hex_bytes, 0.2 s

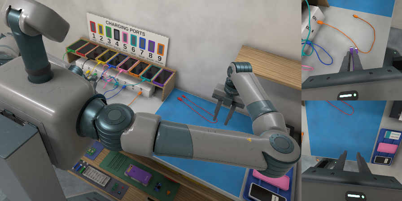R 356 741 693, 0 100 0, 88 0 -48, 40. L -203 953 957, 54 84 -2, -3 0 -100, 12. Base. Camera 1839, 4 68 73, 100 -6 0

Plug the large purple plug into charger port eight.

800800800800800800B057A880587380181F801E85800800800
